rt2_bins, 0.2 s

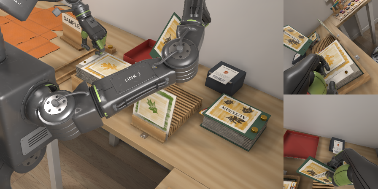R 593 -228 1076, -23 30 -93, 89 -33 -32, 0, tips 16 40 123, 24 53 126, 7 55 124, -11 43 55, -22 42 51. L 465 75 918, 1 0 -100, 1 100 0, 18, tips 17 -24 106, 17 -69 107, 6 -44 75, -10 -40 66, -21 -39 60. Base. Camera -381 -715 1632, 66 43 -62, 59 -80 7

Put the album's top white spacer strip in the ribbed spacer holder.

0 139 110 118 101 107 154 255 128 128 128 128 128 128 128 128 128 128 128 128 128 128 128 128 128 128 128 128 128 207 128 128 128 128 128 128 128 128 128 128 128 128 128 128 128 128 128 128
